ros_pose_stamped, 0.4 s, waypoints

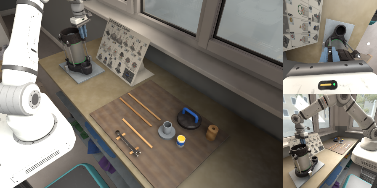R 542 435 238, 0 1 -100, -96 -28 0, 14. Base. Camera 45 -650 809, 49 55 -68, 74 -67 -1
pose: {position: {x: 0.5423, y: 0.4351, z: 0.2377}, orientation: {x: -0.799, y: 0.601, z: 0.003, w: 0.005}}
gripper: {position: 0.0136}
base: {forward: 0.0000, left: 0.0000, turn_left: 0.000}

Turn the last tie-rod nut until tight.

pose: {position: {x: 0.5452, y: 0.4377, z: 0.2372}, orientation: {x: -0.956, y: 0.294, z: 0.001, w: 0.004}}
gripper: {position: 0.0177}
base: {forward: -0.0001, left: 0.0000, turn_left: 0.000}
